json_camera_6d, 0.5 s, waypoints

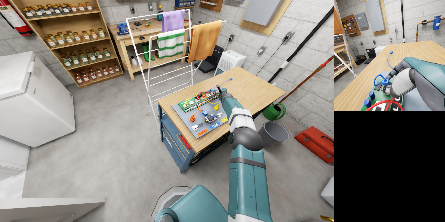R 393 -161 915, -38 -15 91, 88 -36 30, 7, tips 15 32 124, 15 63 125, 7 45 63. Base. Head 58 52. Camera 684, 0 -62 -79
{"arm": {"position": [0.393, -0.161, 0.915], "rotation": [-0.280, -0.922, -0.268, 0.884, -0.357, 0.303], "gripper": 0.007, "thumb": [0.015, 0.032, 0.124], "index": [0.015, 0.063, 0.125], "middle": [0.007, 0.045, 0.063]}, "base": [0.000, 0.000, 0.000], "head": [1.013, 0.908]}

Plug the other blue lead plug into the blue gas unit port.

{"arm": {"position": [0.396, -0.165, 0.900], "rotation": [-0.281, -0.921, -0.269, 0.883, -0.357, 0.303], "gripper": 0.016, "thumb": [0.015, 0.025, 0.124], "index": [0.014, 0.068, 0.125], "middle": [0.007, 0.044, 0.070]}, "base": [0.000, 0.000, 0.000], "head": [1.010, 0.907]}
